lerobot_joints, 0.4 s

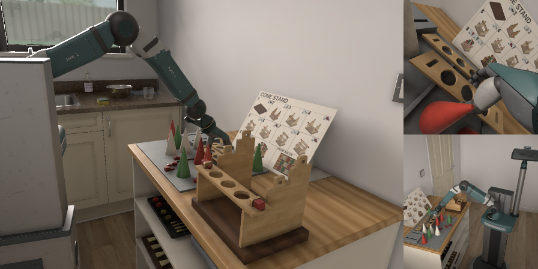R joints 79 53 89 1 1, 196 -643 40, 1 0 -100, 17 -98 0, 51, tips 15 14 124, 21 80 125, 4 80 125. Torso joints 722. Base. Camera -803 -243 473, 90 -30 -31, -30 -95 4
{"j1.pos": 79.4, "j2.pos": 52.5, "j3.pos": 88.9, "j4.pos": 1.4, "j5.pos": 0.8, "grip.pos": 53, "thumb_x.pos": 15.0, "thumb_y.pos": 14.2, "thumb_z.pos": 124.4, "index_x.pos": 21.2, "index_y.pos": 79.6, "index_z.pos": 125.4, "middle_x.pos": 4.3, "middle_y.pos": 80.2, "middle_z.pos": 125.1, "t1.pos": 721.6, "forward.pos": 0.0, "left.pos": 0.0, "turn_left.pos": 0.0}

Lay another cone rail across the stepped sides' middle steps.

{"j1.pos": 80.2, "j2.pos": 37.8, "j3.pos": 95.4, "j4.pos": 10.0, "j5.pos": 0.6, "grip.pos": 37, "thumb_x.pos": 16.2, "thumb_y.pos": 34.0, "thumb_z.pos": 121.2, "index_x.pos": 20.9, "index_y.pos": 66.0, "index_z.pos": 123.5, "middle_x.pos": 4.3, "middle_y.pos": 72.7, "middle_z.pos": 123.9, "t1.pos": 721.7, "forward.pos": 0.0, "left.pos": 0.0, "turn_left.pos": 0.0}
